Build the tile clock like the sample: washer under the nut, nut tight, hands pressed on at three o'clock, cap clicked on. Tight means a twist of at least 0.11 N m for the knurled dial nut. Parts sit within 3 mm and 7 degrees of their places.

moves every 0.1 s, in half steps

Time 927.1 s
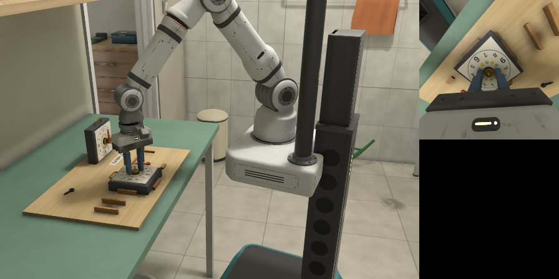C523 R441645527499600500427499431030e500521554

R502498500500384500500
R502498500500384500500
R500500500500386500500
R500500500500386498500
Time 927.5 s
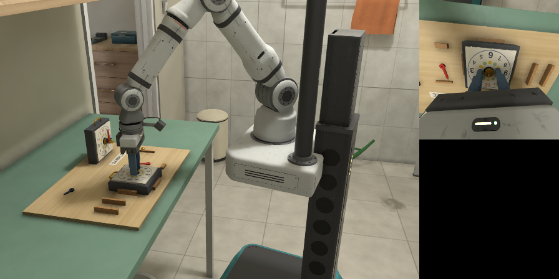C523 R441645527499600500501500400030e500520554

R500500500500384498500
R500500500500384500500
R500500500500384500500
R500500500500384500500
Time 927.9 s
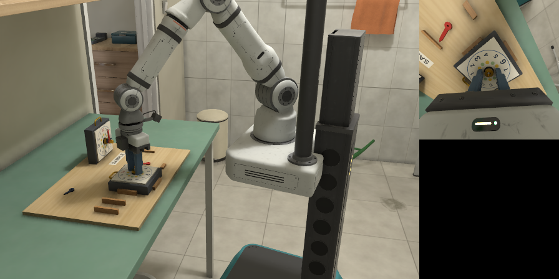C523 R441645527500600500575500433030e500521554

R500498500498386500500
R500498500498386500500
R500500500500384500500
R500500500500384500500
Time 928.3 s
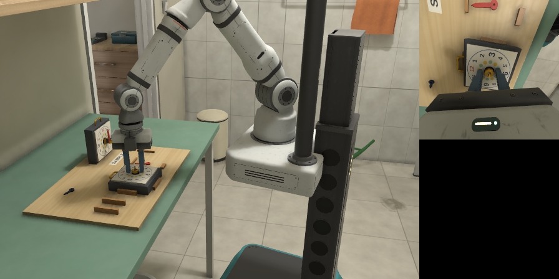C523 R441645527500600500600500510030e500521554

R500500500500384500500
R500498500498386500500
R500500500498386500500
R500500500500384502500
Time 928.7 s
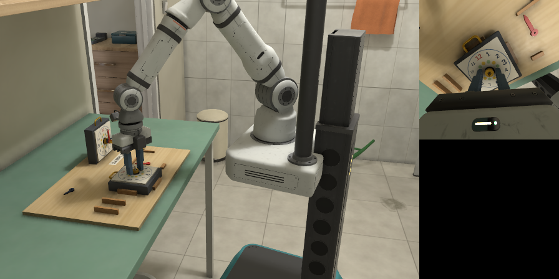C523 R441645527500600499561501579030e500521554

R500500502500384502500
R500500500500388500500
R500500500500402500500
R500500500500420500500
